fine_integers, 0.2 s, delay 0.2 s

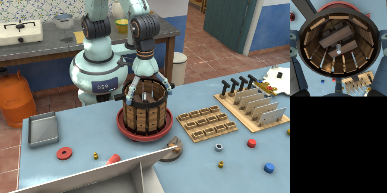R 451 83 178, 1 1 -100, -50 86 1, 142, tips 0 -93 139, 82 47 138, -82 47 139. Base. Camera 1129 -180 687, -75 29 -59, 36 93 1
45077,8346,17832,-8148,30258,121,14210,0,-9317,13939,8196,4685,13821,-8165,4710,13873,0,0,0

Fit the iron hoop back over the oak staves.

45039,8271,16958,-8146,30248,117,14210,100,-5514,14938,2796,1385,14821,-3458,1910,14973,7,3,0
